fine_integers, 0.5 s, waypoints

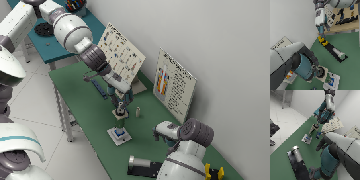R 639 -287 217, 0 1 -100, 4 100 1, 41, tips 22 15 146, 22 100 148, 9 54 93. L 588 -18 249, 0 -6 -100, -71 70 -5, 9, tips 21 -44 152, 34 -73 154, 9 -74 154. Base. Camera 162 -707 1143, 42 57 -70, 84 -54 7
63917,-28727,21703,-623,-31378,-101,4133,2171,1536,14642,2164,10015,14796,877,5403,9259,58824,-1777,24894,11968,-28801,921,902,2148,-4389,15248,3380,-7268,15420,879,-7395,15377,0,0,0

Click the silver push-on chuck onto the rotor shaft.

63913,-28683,21739,-621,-31378,-98,4133,2183,1525,14642,2152,10008,14814,879,5416,9211,58854,-1768,23757,11966,-28801,926,0,2369,-7169,14138,3098,-5863,14900,816,-6085,14773,-8,-9,0
